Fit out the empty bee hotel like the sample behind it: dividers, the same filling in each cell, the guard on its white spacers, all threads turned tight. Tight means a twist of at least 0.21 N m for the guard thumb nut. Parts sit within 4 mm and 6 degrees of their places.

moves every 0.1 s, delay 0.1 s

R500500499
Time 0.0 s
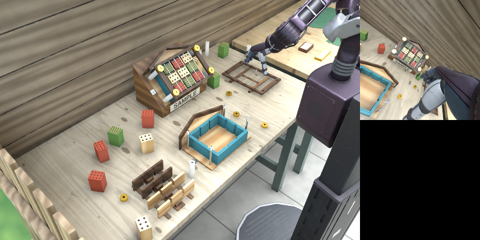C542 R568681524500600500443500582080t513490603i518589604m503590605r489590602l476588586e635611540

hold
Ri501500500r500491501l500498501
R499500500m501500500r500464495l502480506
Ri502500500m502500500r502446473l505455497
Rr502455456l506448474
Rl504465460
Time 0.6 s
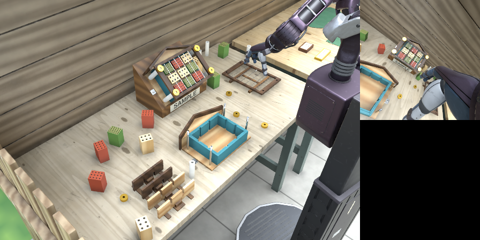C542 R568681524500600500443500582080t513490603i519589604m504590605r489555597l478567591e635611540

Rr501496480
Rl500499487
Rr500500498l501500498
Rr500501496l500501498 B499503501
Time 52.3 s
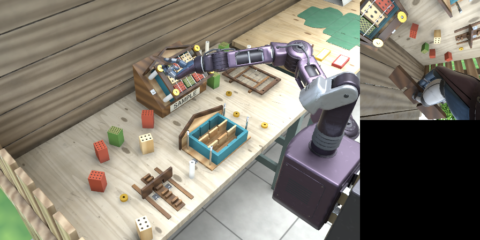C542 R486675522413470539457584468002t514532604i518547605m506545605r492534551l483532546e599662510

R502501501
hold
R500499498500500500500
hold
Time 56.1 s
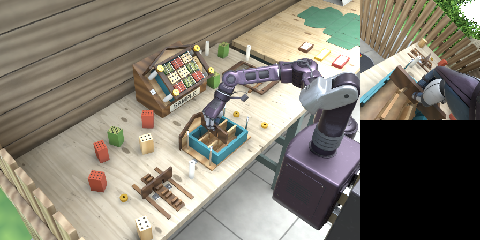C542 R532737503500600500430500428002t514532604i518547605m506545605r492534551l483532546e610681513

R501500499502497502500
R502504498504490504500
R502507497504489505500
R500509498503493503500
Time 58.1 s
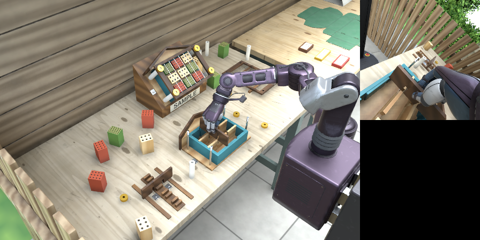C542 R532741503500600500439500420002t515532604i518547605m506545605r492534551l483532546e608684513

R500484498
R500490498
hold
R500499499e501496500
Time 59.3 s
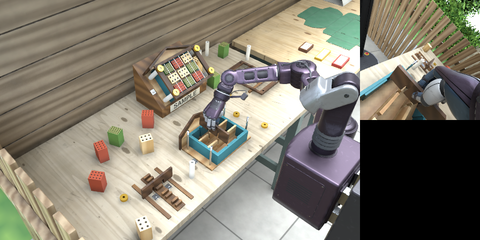C542 R532738503496600502441499419002t515532604i518547605m506545605r492534551l483532546e609682513

R500510498
R501507498500500500500
R501503498500500499500
R500503499498500497500
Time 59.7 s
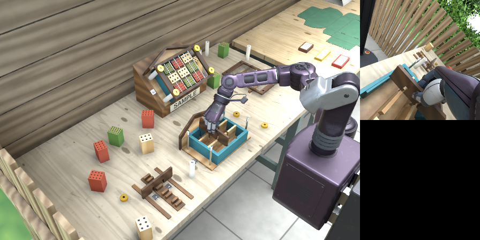C542 R532741503495600502442499418002t515532604i518547605m506545605r492534551l483532546e609684513

R498505500496500495500
R498507501496500496500
R498507500
hold
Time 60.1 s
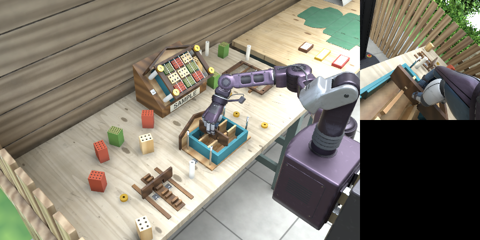C542 R532744503500600498442498418002t515532604i518547605m506545605r492534551l483532546e606685513

R500501498
hold
hold
hold
R500506499
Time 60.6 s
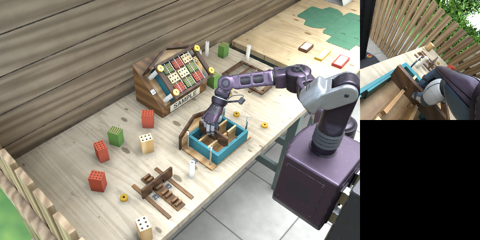C542 R532744503500600498442498418002t515532604i518547605m506545605r492534551l483532546e606686512

R500513499
R500518499
R500517499e497506499
R500518499
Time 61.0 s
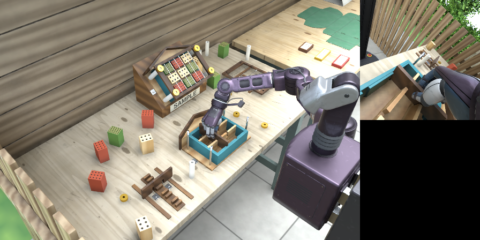C542 R532748503500600497442498418001t515532604i518547605m506545605r492534551l483532546e605688512

R499523500
R499521500
R500514500
Rl499500500
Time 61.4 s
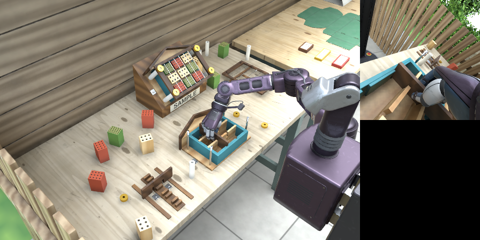C542 R532751503499600498442498418001t516530605i518545605m506543604r492534550l483532545e604690512

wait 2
R500504500
R500496499
R499495499
hold
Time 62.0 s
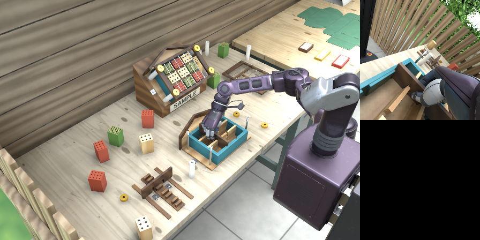C542 R532751503500600498442498418001t516530605i518545605m506544604r492534551l482532545e605689512

hold
hold
hold
R500506499
R500514499
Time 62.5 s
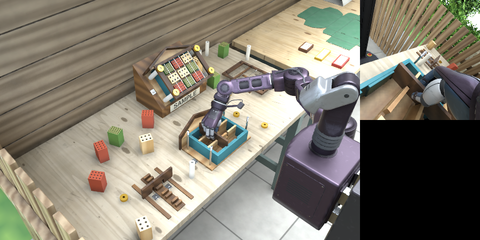C542 R532750503500600498442498418001t516530605i518545605m506544604r492534551l482532545e605689512

R500519499
R500523499
R500524499
hold
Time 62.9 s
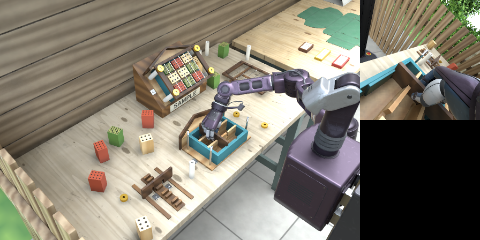C542 R531752503498600498442498418001t516529605i518544605m505542603r492535548l482532545e604690512

R501521500
hold
hold
R500508500e500499500
R500497499
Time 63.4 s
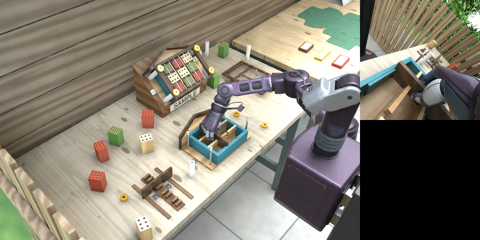C542 R531752503498600499442498418001t517528605i518543604m505541603r491535546l482532545e604691512

R499495499
hold
hold
R500498498
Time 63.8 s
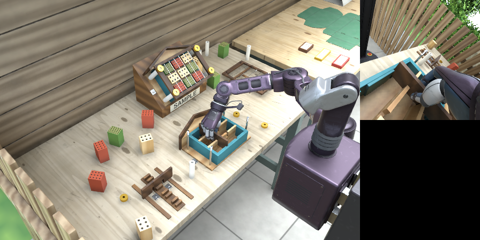C542 R531751503500600498442498418001t517529605i518544605m505542604r492534550l482532545e604689512

hold
hold
R499507498
R499514498
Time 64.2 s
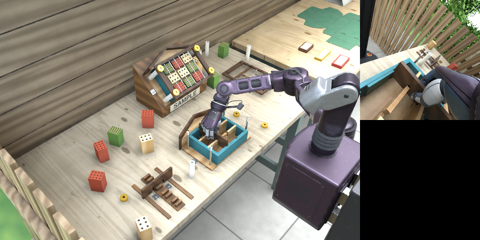C542 R531751503500600498442498418001t516529605i518544605m505542604r492534550l482532545e604689512

R500520498
R500525499
R500525499
hold
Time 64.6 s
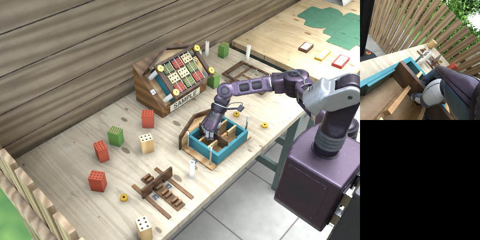C542 R531752502498600499442498418001t516527605i518542604m505540602r492535546l482532545e604690512

hold
hold
R500509500
R500497499
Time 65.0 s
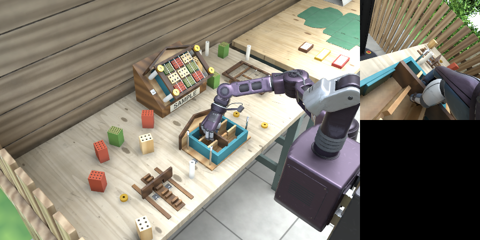C542 R531753502498600500442499418001t516526605i518541603m505540602r492535545l482532545e603691512

R499495499
R499496498
Re499496500
hold
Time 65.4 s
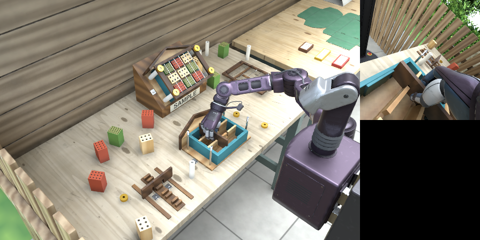C542 R531752503500600498442498418001t517527605i518542604m505541603r492534548l482532545e604690512

hold
hold
R499507498
R499514498
R500520498
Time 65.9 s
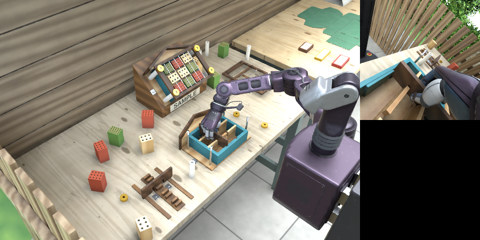C542 R531752503500600498442498418001t517527605i518542604m505540603r492534548l482532545e604689512

R500525498
R498519499
hold
hold
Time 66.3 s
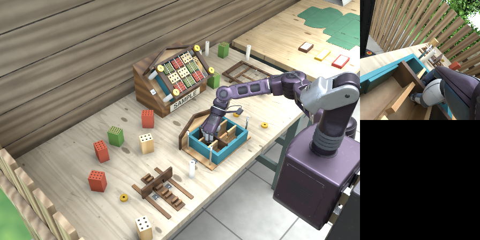C542 R531757502499600498443498418001t517527605i518542604m505540603r492534549l482532545e603692511

R499502499
R500496499
R499494499
hold
